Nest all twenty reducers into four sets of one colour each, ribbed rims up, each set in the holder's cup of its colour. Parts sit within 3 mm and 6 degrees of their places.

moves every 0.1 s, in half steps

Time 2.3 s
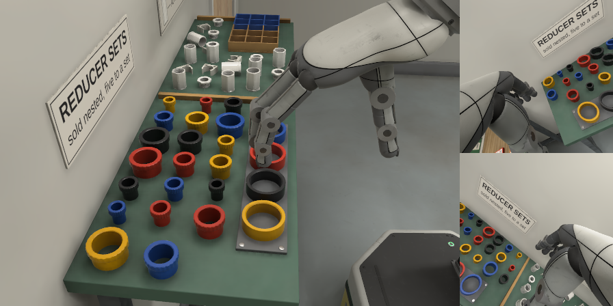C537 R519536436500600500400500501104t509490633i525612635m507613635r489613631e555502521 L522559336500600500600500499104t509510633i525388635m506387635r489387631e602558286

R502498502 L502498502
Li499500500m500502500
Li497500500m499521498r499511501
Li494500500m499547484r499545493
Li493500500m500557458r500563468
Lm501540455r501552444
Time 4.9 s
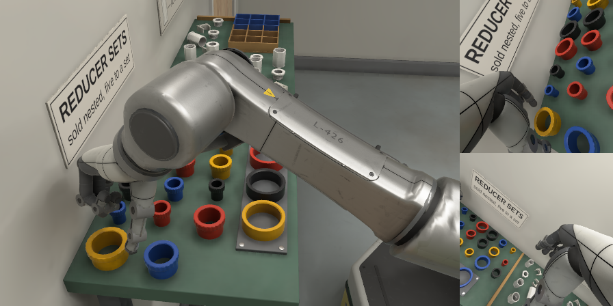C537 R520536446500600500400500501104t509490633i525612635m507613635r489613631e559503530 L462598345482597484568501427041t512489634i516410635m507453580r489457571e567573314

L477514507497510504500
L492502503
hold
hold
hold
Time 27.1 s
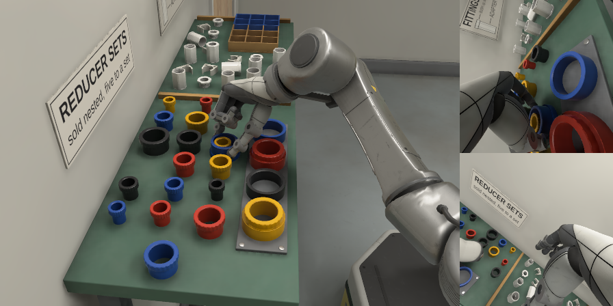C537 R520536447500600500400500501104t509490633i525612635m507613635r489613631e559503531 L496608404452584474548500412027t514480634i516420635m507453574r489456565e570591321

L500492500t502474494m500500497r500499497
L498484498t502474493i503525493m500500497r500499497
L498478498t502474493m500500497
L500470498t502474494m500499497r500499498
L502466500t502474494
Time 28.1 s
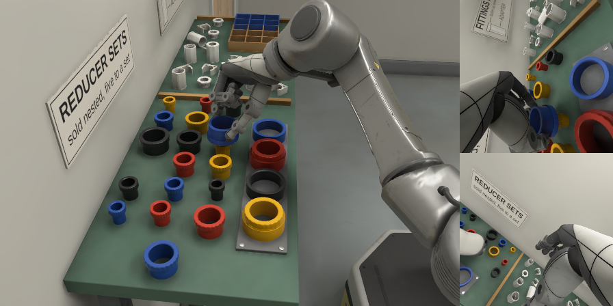C537 R520536447500600500400500501104t509490633i525612635m507613635r489613631e559503531 L495599403452584474548500412028t514480634i516420635m507451568r489454560e567585321

Lt502473494
Lt502473493
L505494505505498495500t502473493
L507490509511496491500t502473493
L510486515516496484500t502474494
L515486520519494477500t501474494
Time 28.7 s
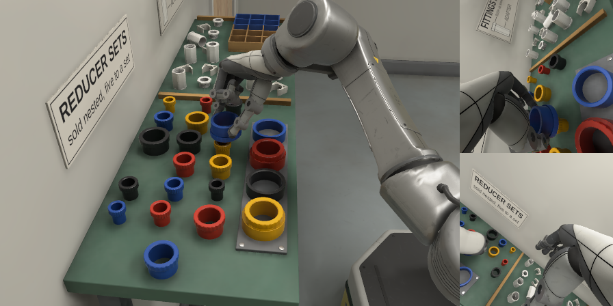C537 R520536447500600500400500501104t509490633i525612635m507613635r489613631e559503531 L497597405459589479550503413028t514480634i516420635m507451568r489454560e566585322

L515486522523492473500t501474494
L515490524525492473500t501474493
L515492522525492473500t501474493
L515492522525492473500t501474494
L515492522525492473500t501474494
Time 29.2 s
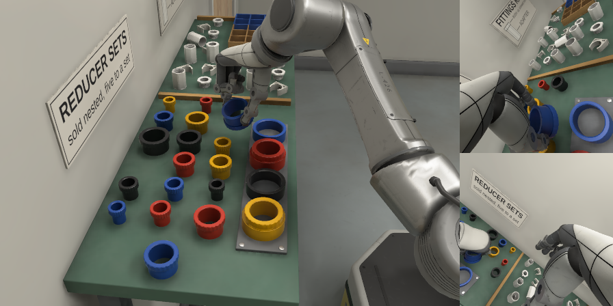C537 R520536447500600500400500501104t509490633i525612635m507613635r489613631e559503531 L501595412484599498558507419028t514480634i516420635m507451568r489454560e564586325

L515494522523492473500t501474494
L515494522523492475500t501474494
L515494522525492475500t501474494
L517496522525492473500t501474494
L517498520525492473500t501474494
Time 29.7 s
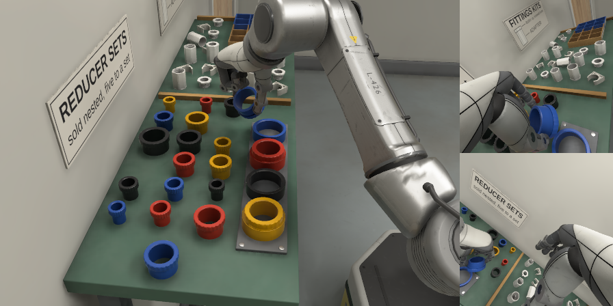C537 R520536447500600500400500501104t509490633i525612635m507613635r489613631e559503531 L506594419508598520566509425028t514480634i516420635m507451568r489454560e564590328

L515502520525492475500t501474494
L515504522523492475500t501474494
L515508522523492473500t501474494
L517514522525492473500t501474494
L517518522525492475500t501474494
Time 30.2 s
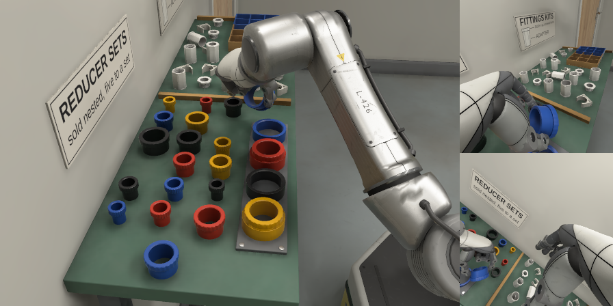C537 R520536447500600500400500501104t509490633i525612635m507613635r489613631e559503531 L511596425529586542573508432028t514480634i516420635m507451568r489454560e568598330

L517522522525492475500t501474494
L517524522525492473500t501474494
L517526522523492473500t501474494
L517524522523492475500t501474494
L517524520523494475500t501474494
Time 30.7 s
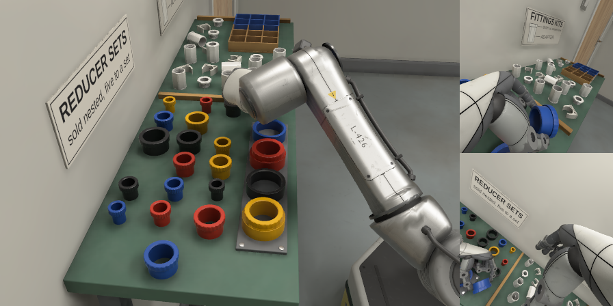C537 R520536447500600500400500501104t509490633i525612635m507613635r489613631e559503531 L515601431543567560579504439028t514480634i516420635m507451568r489454560e575609334

L512520517518496482500t501474494
L509514511511496489500t501474494
L507510505t501474494
L504510502t501474494
L502508500t501474494
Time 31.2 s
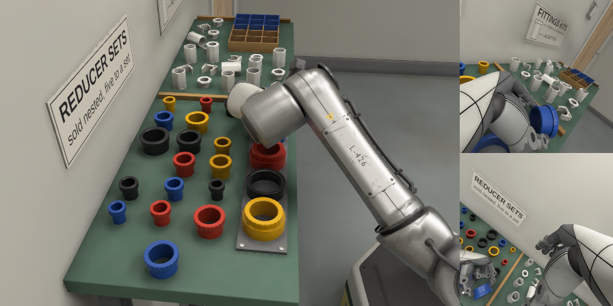C537 R520536447500600500400500501104t509490633i525612635m507613635r489613631e559503531 L517606435549554568581501442028t514480634i516420635m507451568r489454560e579614336

L502504500t500480496i502519496
Lt500493499i501507499
Lt500501500i500499500
hold
hold
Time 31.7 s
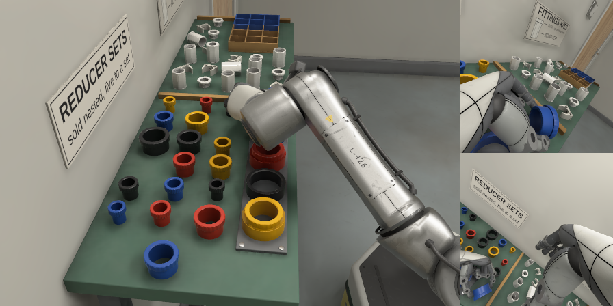C537 R520536447500600500400500501104t509490633i525612635m507613635r489613631e559503531 L517607435549555568581501442031t513482634i516418635m507451568r489454560e579615336

Lt500501500i500499500
Lt500502500i500497500
Lt499506500i500493500m500501504r500501503
Lt499506500i500493500m500501506r500502506
Li500496500m500500506r500503507
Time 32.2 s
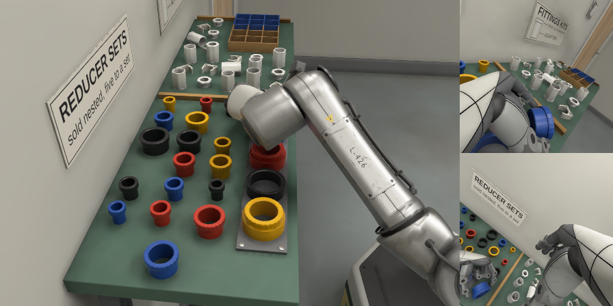C537 R520536447500600500400500501104t509490633i525612635m507613635r489613631e559503531 L517606435549555568581501442039t512487634i516412635m507453571r489455563e579615336

Lt500501500m500500507r500501506
Lm500500506r500500505
Lr500500503
Lm500500502r500500502
hold
hold
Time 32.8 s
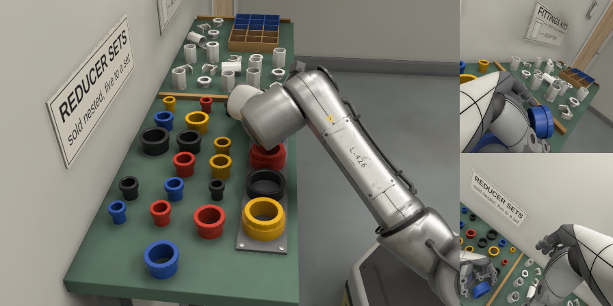C537 R520536447500600500400500501104t509490633i525612635m507613635r489613631e559503531 L517607435549555568581501442040t512488634i516411635m507453580r489456571e579615336

L502496502495500505500t500502500i500498500
L502492502489500509500
L504488503482500514500
L507486505476500519500
L507486507474500521500
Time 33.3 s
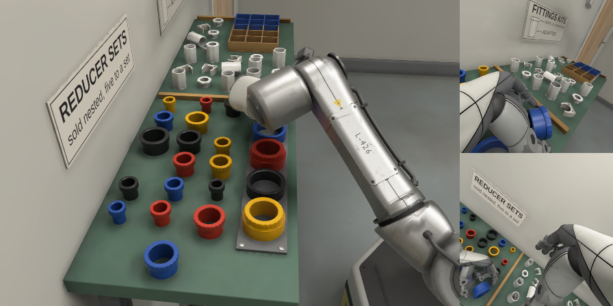C537 R520536447500600500400500501104t509490633i525612635m507613635r489613631e559503531 L517605435543567561581501441043t512490634i516409635m507453580r489456571e576611335

L505486505474500521500
L505486505472502520500
L507488507472502520500e471474510
L507490507472500521500
L507490509474500521500
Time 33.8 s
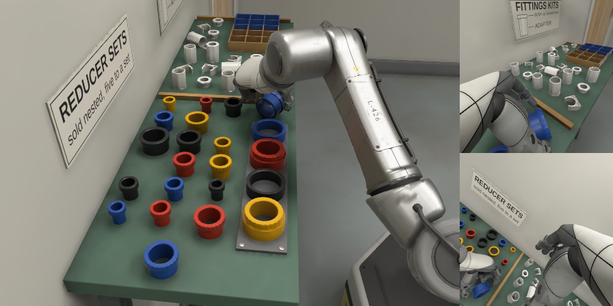C537 R520536447500600500400500501104t509490633i525612635m507613635r489613631e559504531 L518603435528587541580502441043t512490634i516409635m507453580r489456571e569604336

L509490509474500519500
L509492509472502520500
L507494507472502521500
L507496507472500521500
L509496509474500521500
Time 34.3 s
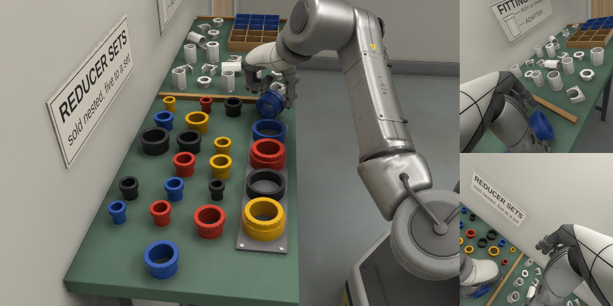C537 R520536447500600500400500501104t509490633i525612635m507613635r489613631e559503531 L518602436510598518580503440043t512490634i516409635m507453580r489456571e562597340

L509496509474502519500
L509496509472502520500
L507498509472500521500
L507500509472500521500
L509500509474500519500
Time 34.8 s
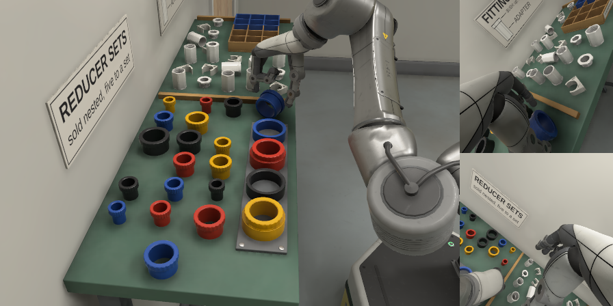C537 R520536447500600500400500501104t509490633i525612635m507613635r489613631e559503531 L519602438490599493579503439043t512490634i516409635m507453580r489456571e555590346

L509500509474500519500
L509504509472500521500
L509504509472502521500
L507504509472502520500
L507506507472500520500
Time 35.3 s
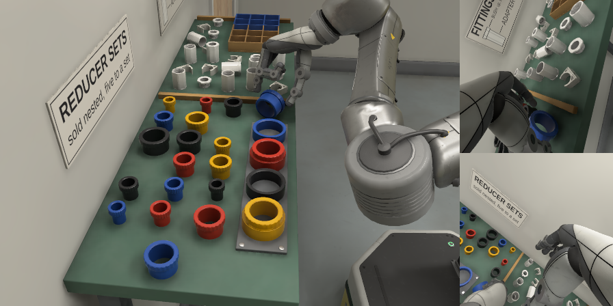C537 R520536447500600500400500501104t509490633i525612635m507613635r489613631e559503531 L520603439472591469578503437043t512490634i516409635m507453580r489456571e550585355

L509508507474500519500
L507506505480500517500
L504504503485500510500
L504500502493500505500
hold
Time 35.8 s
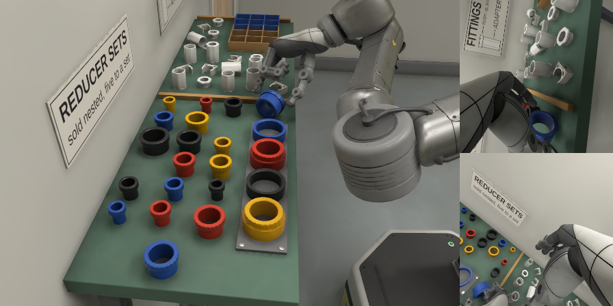C537 R520536447500600500400500501104t509490633i525612635m507613635r489613631e559503531 L521604440461580455577502437043t512490634i516409635m507453580r489456571e548582362

hold
hold
L498504496498496496500t500501500
L493510493497494492500t500496500i501505500r500500499
L493510493t500501500i500501500r500501500
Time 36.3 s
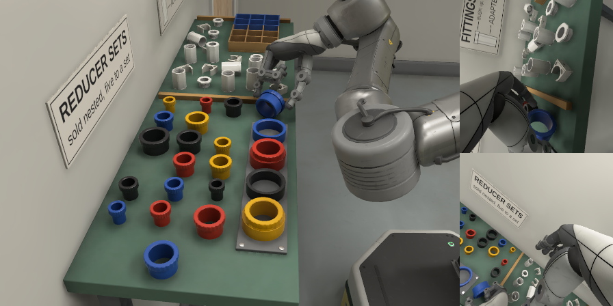C537 R520536447500600500400500501104t509490633i525612635m507613635r489613631e559503531 L520606439465581453579499439040t512488634i516411635m507453580r489456571e548583362

L497506494500498498500t500501500i500502500r500500501
L500502496t500499500i500499500r500500501
Lt500498500
Lt500501500i500502500
Lt500499500i500505500
Lt501497500
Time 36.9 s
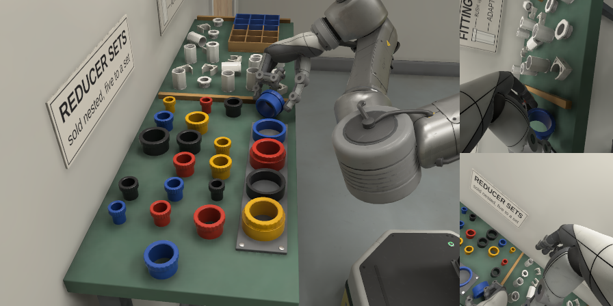C537 R520536447500600500400500501104t509490633i525612635m507613635r489613631e559503531 L519607439465581453579499439039t512488634i516414635m507453580r489457572e548583362

Lt501497500i500505500
Li500505500
Lt501497500i500501500
Lt500492500i501508499m500500499r500500499
Lt501482498i502517497m500500496r500500497
Lt502475496i503526494
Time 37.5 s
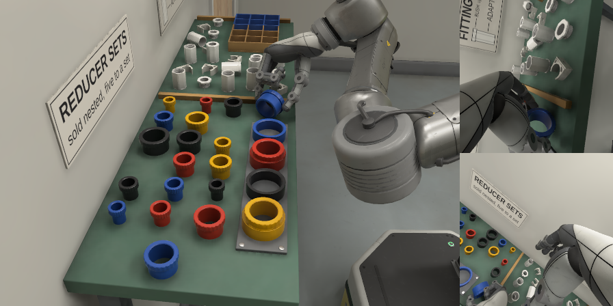C537 R520536447500600500400500501104t509490633i525612635m507613635r489613631e559503531 L519607439465581453579499439034t513485634i517418635m507453578r489457570e548583362

Lt501475495i502524494m500500497r500500497
Lt502473495i502526494m500500497r500500497
L502494500t502473495m500500497r500500497
L502488500t502474495m500500497r500500497
L502482500t502473495m500500497r500499497
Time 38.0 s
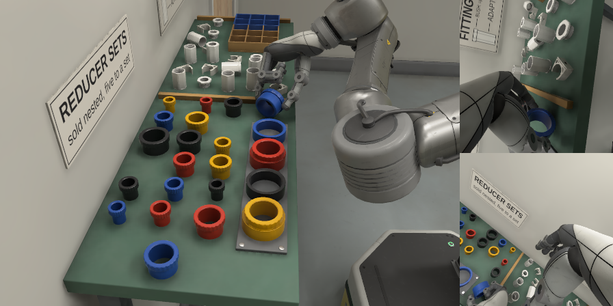C537 R520536447500600500400500501104t509490633i525612635m507613635r489613631e559503531 L519606439465581453579499439033t513485634i516419635m507452573r489457566e548583362

L502478498t502473495m500500497r500499497
L501482494505500495500t502473495i504526493m500500497r500499497
L501486490511500491500t502473494m500499497
L498486482520500485500t501473494r500499498
L495482474528500480500t502473495e516510446
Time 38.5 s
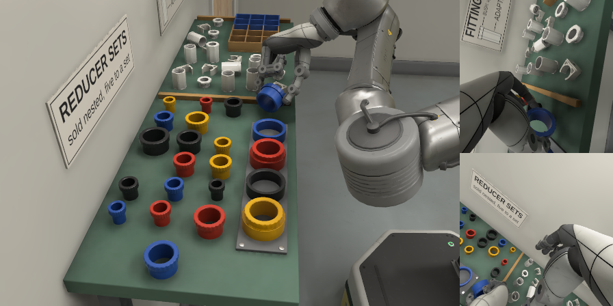C537 R520536447500600500400500501104t509490633i525612635m507613635r489613631e559503531 L519602437471587459579498439033t513485634i518419635m507452568r489455561e549583358

L494480470532500478500t502473495r500498499
L496478470532500478500t502473495
L497478472532500478500t502473495
L495480472531500476500t502473495
L495482472531500476500t502473495
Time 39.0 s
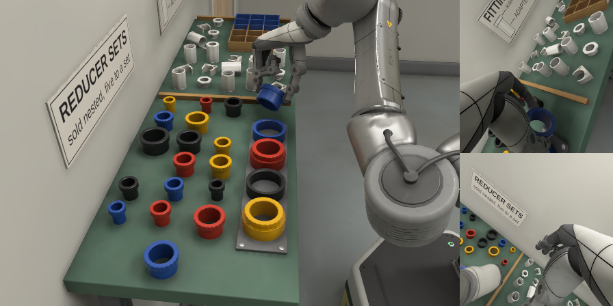C537 R520536447500600500400500501104t509490633i525612635m507613635r489613631e559504531 L518598431489598484579499439033t513485634i518419635m507451568r489453560e554587344

L494484470530500478500t502473495
L494490470530500478500t502473495
L495494472531500476500t502473495
L495496472531500476500t502473495
L495498472532500478500t502473495
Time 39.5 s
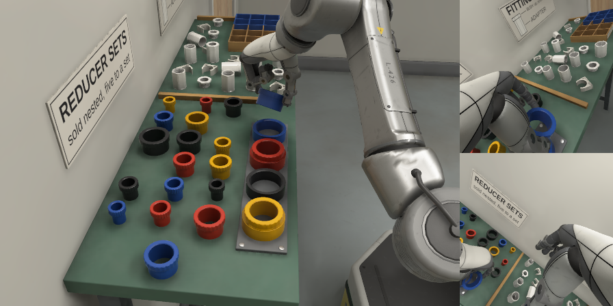C537 R520536447500600500400500501104t509490633i525612635m507613635r489613631e559504531 L517595424514598515578499438033t513485634i518419635m507451568r489453560e563593333

L495500472532498478500t503473495
L495504472531498476500t503473495
L495506474531500476500t503473495
L495508474530500478500t503473495
L495510474530500478500t503473495
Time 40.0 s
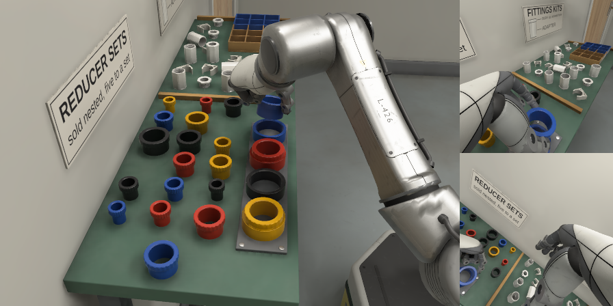C537 R520536447500600500400500501104t509490633i525612635m507613635r489613631e559504531 L516596418533584542579500438033t513485634i518419635m507451568r489453560e572600327

L495510476528500479500t503473495
L498510482522500483500t503473495
L501508490513500490500t503473495
L502506496505500495500t503473495
Lt503473495
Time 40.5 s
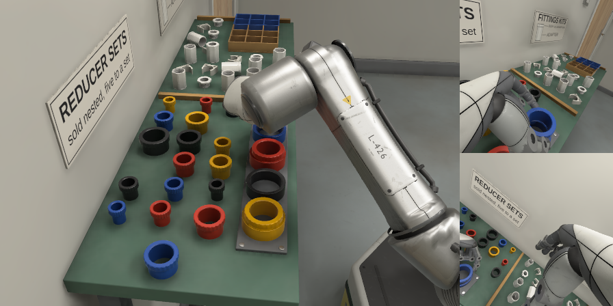C537 R520536447500600500400500501104t509490633i525612635m507613635r489613631e559504531 L515598414544571555579500438033t513485634i518419635m507451568r489453560e577605326

Lt503473495
Lt503473495
hold
L498508502500508500500
L496516502500516500500
L497518504500526500500
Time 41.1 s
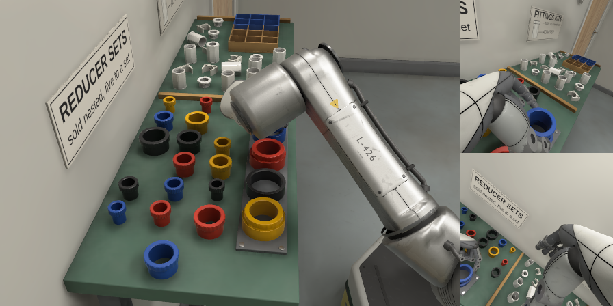C537 R520536447500600500400500501104t509490633i525612635m507613635r489613631e559504531 L515601414548571552573500432033t513485634i518419635m507451568r489453560e576605327

L498516504500532500500
L501518506500530500500
L500522504498522500500t503479497i500519496
L498520500498512500500t501493499i500506499
L500508500t500501500i501500500
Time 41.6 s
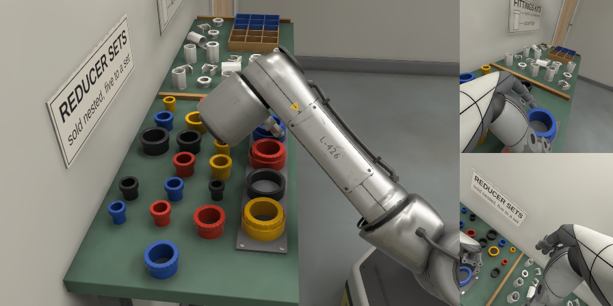C537 R520536447500600500400500501104t509490633i525612635m507613635r489613631e559504531 L515605415558571541558499419034t513486634i517419635m507451568r489453560e570602332

Li501500500
Li500499500
Lt500501500
Lt499502500i500498500
Lt499505500i500493500m500501504r500501503
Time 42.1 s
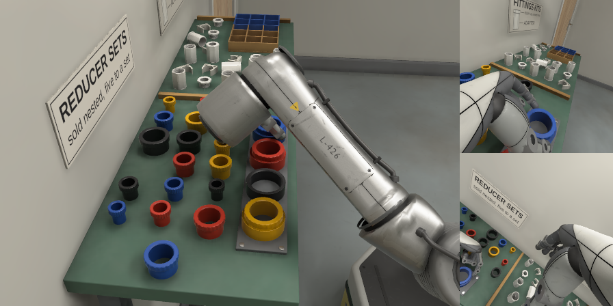C537 R520536447500600500400500501104t509490633i525612635m507613635r489613631e559504531 L515605415558571541558499419039t512489634i518416635m507452568r489453560e570602332

Li499493500m500501506r500503506
Lt500502500m500500506r500503507
L502494502t500498500m500500507r500502507
L502472502t500497500i499500500m500500506
L498452502498498502500t500499500i499502500m500501505r500500503
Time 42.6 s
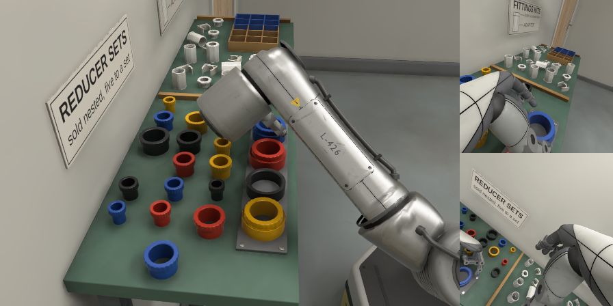C537 R520536447500600500400500501104t509490633i525612635m507613635r489613631e559504531 L515602415557571541558500419042t512490634i516410635m507453579r489457570e570601331

L486452504495496507500t500497500i499504500
L473462507489492511500i500504500
L459476513482488518500
L450486516477484523500t500498500
L444494517475484525500t500498500
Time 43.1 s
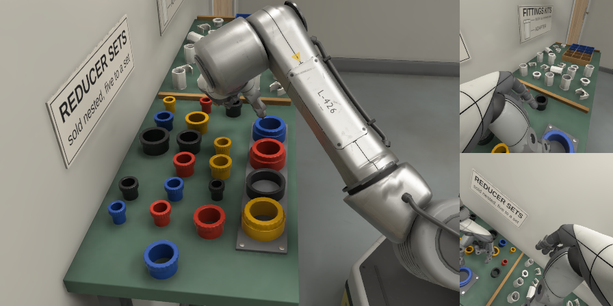C537 R520536447500600500400500501104t509490633i525612635m507613635r489613631e559504531 L504595417542584534566497425037t512487634i516414635m507453580r489457571e563593333

L442502517475484527500t500497500
L442510519475482527500t500501500i500501500
L444514519475482527500t500496500i501507500m500500499r500500499
L446514517475484527500t500501500i500499500m500499500r500500501
L448512516475484525500t500499500i500499500r500500501
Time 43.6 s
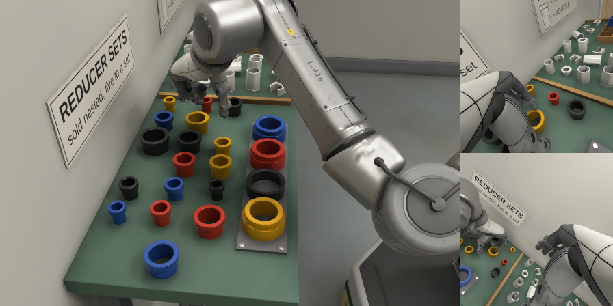C537 R520536447500600500400500501104t509490633i525612635m507613635r489613631e559503531 L488599421519596520576498435033t513484634i517418636m507453580r489457571e556587340

L459512513480488519500i499496500
L475510509488492514500t500499500i500499500
L491506505495496509500
Lm500501500
hold
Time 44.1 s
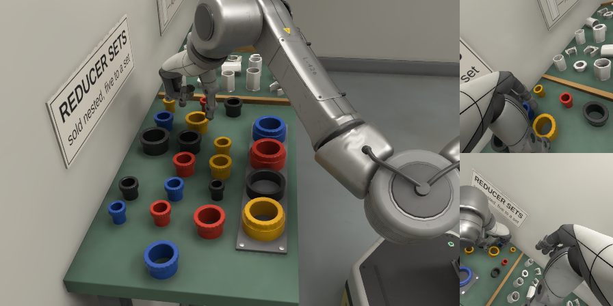C537 R520536447500600500400500501104t509490633i525612635m507613635r489613631e559503531 L481601423508599511581500441034t513484634i516415636m507453580r489457572e554586343

L502500500
hold
hold
hold
L502500500
hold
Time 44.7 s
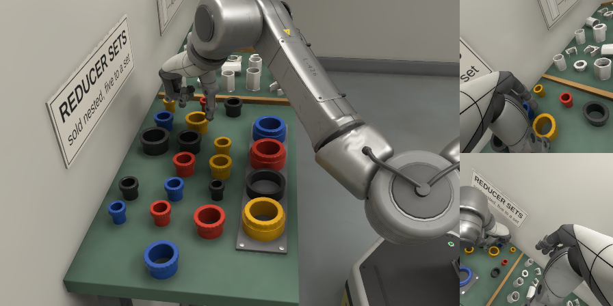C537 R520536447500600500400500501104t509490633i525612635m507613635r489613631e559504531 L481601423508599511581500441034t513484634i516415636m507453580r489457572e554586343

hold
hold
L502510500
L504520502t500499500i500501500
L504522502t500498500i500503500r500500499
L502518500t500492499i500509499m500500498r500500498
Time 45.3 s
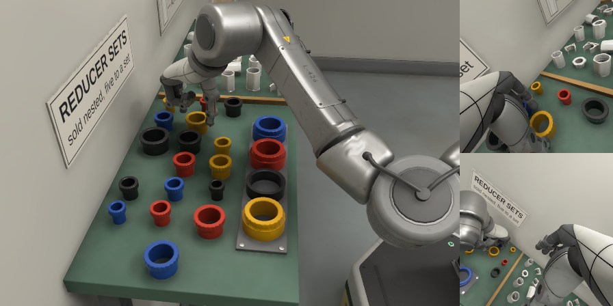C537 R520536447500600500400500501104t509490633i525612635m507613635r489613631e559504531 L481605423508599511581500441033t513484634i516416636m507453580r489457572e555588343

L502510500t500498500i500502500m500499500r500500499
L502504500t501497500i500503500r500500501
Lt500496500i501506500r500500501
Lt501485498i502516497m500500497r500500498
Lt502476495i503524494r500500497
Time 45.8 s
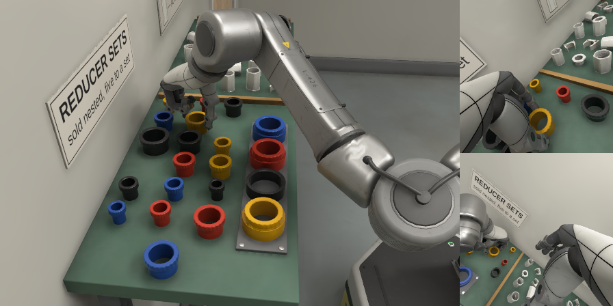C537 R520536447500600500400500501104t509490633i525612635m507613635r489613631e559504531 L481607423508599511581500441026t514479634i517422635m507452579r489456571e556589343

Lt502475494i502524493m500500497r500500497
Lt502473493i502525493m500500497r500500497
Lt502474493m500500497r500500497
L502496500t502474493m500500497r500500497
Lt502474494i504526493m500500497r500499497
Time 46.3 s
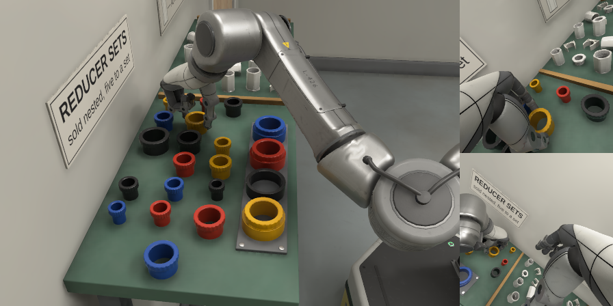C537 R520536447500600500400500501104t509490633i525612635m507613635r489613631e559504531 L481607423508599511581500441024t514478634i516422635m507452574r489456566e556589343

Lt502474494m500500497r500499497
Lt502474493m500500497r500499497
Lt502474493m500500497r500499497
Lt502474493m500500497
L504482500t502474493m500499498r500499499
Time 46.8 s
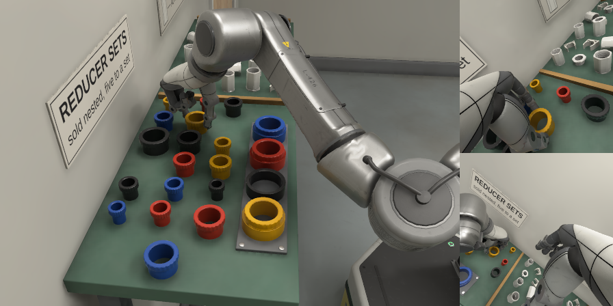C537 R520536447500600500400500501104t509490633i525612635m507613635r489613631e559504531 L481607423508599511581500441025t514478634i517422635m507452569r489455561e556589343

L504458500t502474493r500499499
L508442487t502474493
L520438463t502474493
L531442438t502474493
L540456415t502474493
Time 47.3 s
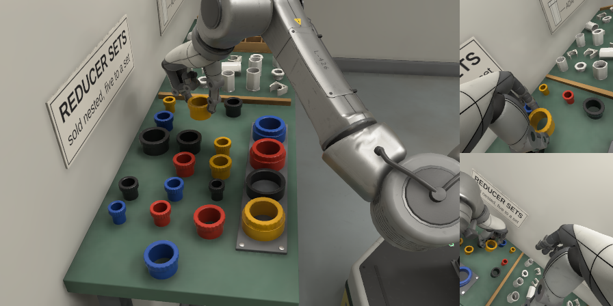C537 R520536447500600500400500501104t509490633i525612635m507613635r489613631e559504531 L485593415507599511581501441025t514478634i517422635m507451568r489454560e556583337

L546472400t502474493
L548484397500500498500t502474493
L548496397t502474493
L548504399t502474493
L548510399t502474493
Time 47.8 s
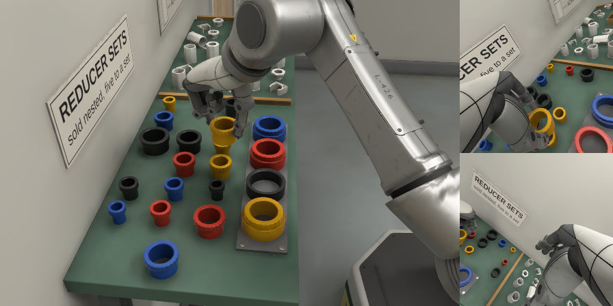C537 R520536447500600500400500501104t509490633i525612635m507613635r489613631e559504531 L496590388507599511581501441025t514478634i517422635m507451568r489454560e570583315

L548512397t502474493
L548516399t501474493
L546516402t501474493e574504447
L540514417t501474493
L529512442t501474493
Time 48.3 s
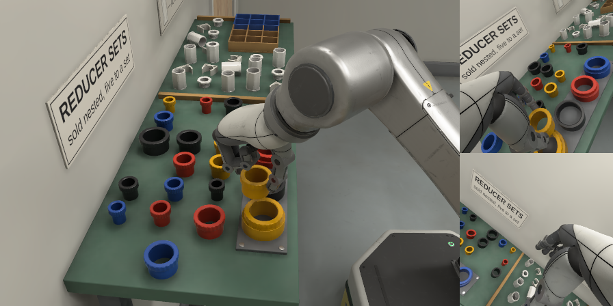C537 R520536447500600500400500501104t509490633i525612635m507613635r489613631e559503531 L507594364507599512581501441025t514478634i517422635m507451568r489454560e590584299

L516508468t501474493
L507502489t501474493
Lt501474493
Lt501474493
Lt501474493
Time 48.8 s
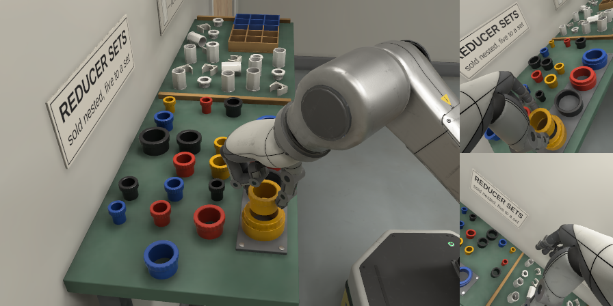C537 R520536447500600500400500501104t509490633i525612635m507613635r489613631e559504531 L510595358508599511581500441025t514478634i517422635m507451568r489454560e594583297

L502502502500496500500t501474493
L502510502500488500500t501474493
L502514502500478500500t501474493
L504514502500470502500t501474493
L504516502500470502500t501474493
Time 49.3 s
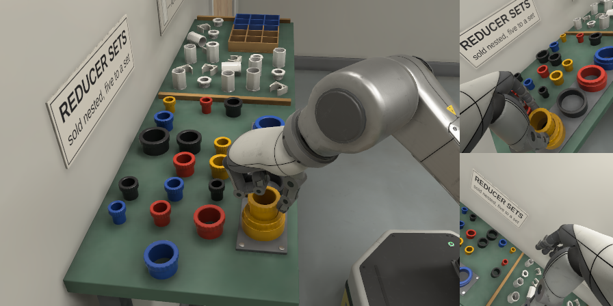C537 R520536447500600500400500501104t509490633i525612635m507613635r489613631e559504531 L510599358506599513590501456025t514478634i517422635m507451568r489454560e596586297

L502522502500474500500t501474493
L502518502500484500500t500487497i501514497
L502512502t500499500i500501500
L502504502498498500500t500501500i500499500
hold
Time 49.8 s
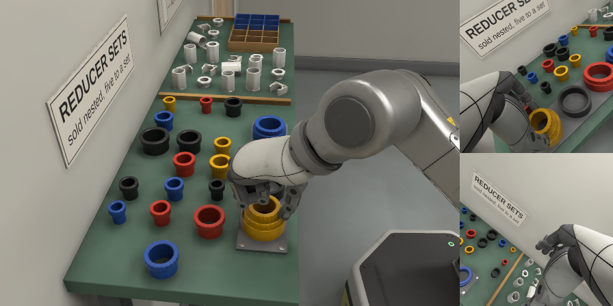C537 R520536447500600500400500501104t509490633i525612635m507613635r489613631e559504531 L510602358504599513594501466028t514480634i516421636m507451568r489454560e598589297

Li500499500
Lt500501500i500499500
Lt499504500i500495500m500500501r500500501
Lt499505500i500493500m500501506r500502505
Li500493500m500502508r500503507
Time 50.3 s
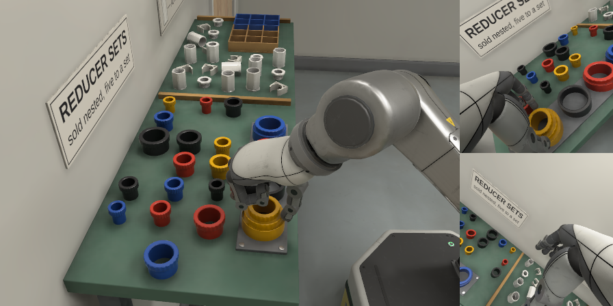C537 R520536447500600500400500501104t509490633i525612635m507613635r489613631e559504531 L510603358504599513594500466035t513484634i516415636m507452572r489455563e598589297

Lt500501500i500498500m500501508r500502507
L502488504m500500506r500501506
L500474502t500499500r500500504
L494466501498504500500i500501500
L480468502496510502500m500500501
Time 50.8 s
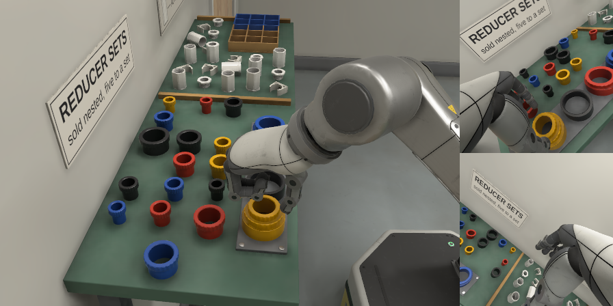C537 R520536447500600500400500501104t509490633i525612635m507613635r489613631e559504531 L509598358504599512593500464035t513484634i516414636m507453579r489457571e596587297

L464476502495516505500r500500501
L450486502491520505500
L444498503489524505500
L444510501489524507500
L454520500491520507500
